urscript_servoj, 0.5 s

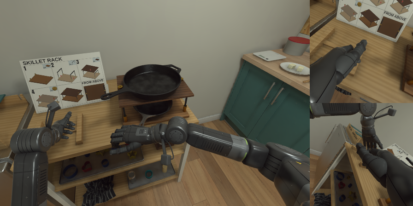R joints 47 36 -66 109 73 -34 -17, 401 42 628, 11 45 -89, 27 85 46, 0, tips 64 95 80, 23 80 104, 5 84 111, -13 78 106, -32 68 91. L joints 17 11 1 112 12 -83 67, 529 229 635, 38 -57 -73, -69 -70 18, 0, tips 65 -96 80, 23 -81 105, 5 -84 111, -13 -79 106, -32 -68 91. Torso joints 371. Base. Head -10 41. Camera 76 -14 1132, 75 -13 -65, -17 -99 0
servoj([0.8147, 0.6285, -1.1472, 1.9071, 1.2803, -0.5900, -0.2972]) # right
rq_move(255) # right
set_thumb([0.064, 0.095, 0.080]) # right
set_index([0.023, 0.080, 0.104]) # right
set_middle([0.005, 0.084, 0.111]) # right
set_ring([-0.013, 0.078, 0.106]) # right
set_little([-0.032, 0.068, 0.091]) # right
servoj([0.3014, 0.1841, 0.0249, 1.9571, 0.2094, -1.4400, 1.1617]) # left
rq_move(255) # left
set_thumb([0.065, -0.096, 0.080]) # left
set_index([0.023, -0.081, 0.105]) # left
set_middle([0.005, -0.084, 0.111]) # left
set_ring([-0.013, -0.079, 0.106]) # left
set_little([-0.032, -0.068, 0.091]) # left
set_torso([0.371])
set_base([0.000, 0.000, 0.0000])
set_head([-0.1722, 0.7090])

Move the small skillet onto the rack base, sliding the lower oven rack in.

halt
